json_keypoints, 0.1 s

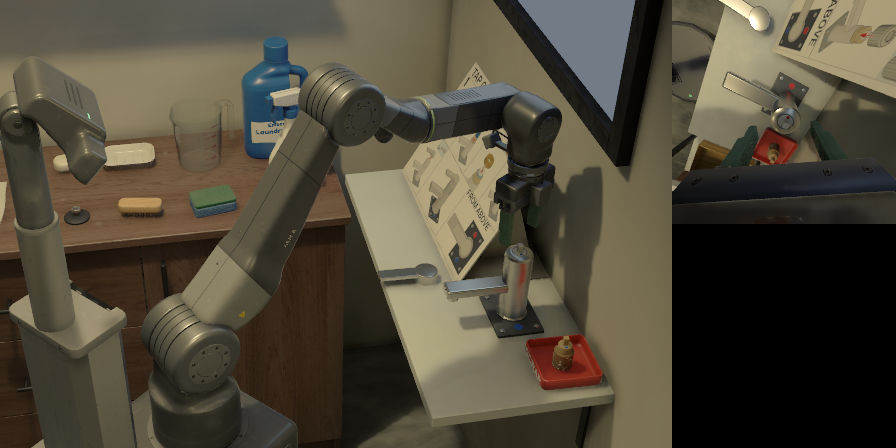R 645 -249 1062, 1 0 -100, 99 -15 1, 69. Base. Camera -775 -910 2183, 64 49 -59, 61 -79 1
{"arm": {"points": [643.4, -248.0, 1181.6, 600.7, -241.8, 1061.1, 688.6, -255.5, 1062.1]}, "base": [0.0, 0.0, 0.000]}

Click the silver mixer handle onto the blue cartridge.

{"arm": {"points": [634.2, -212.9, 1192.0, 595.5, -231.7, 1071.5, 679.7, -203.4, 1072.8]}}
